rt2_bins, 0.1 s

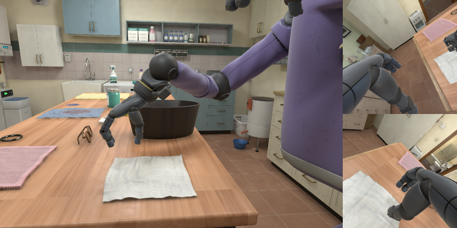R 554 -322 89, 0 -1 -100, 97 -24 0, 47, tips 17 9 105, 26 72 107, 7 72 107. L 411 -49 355, 0 0 -100, -100 0 0, 83, tips 17 11 104, 26 -92 107, 7 -92 107. Camera 647 181 274, -39 -89 -23, -92 40 2

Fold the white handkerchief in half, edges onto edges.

0 135 132 116 128 128 128 110 128 128 128 128 128 128 128 128 128 128 128 128 128 128 128 0 128 128 128 128 128 128 128 128 128
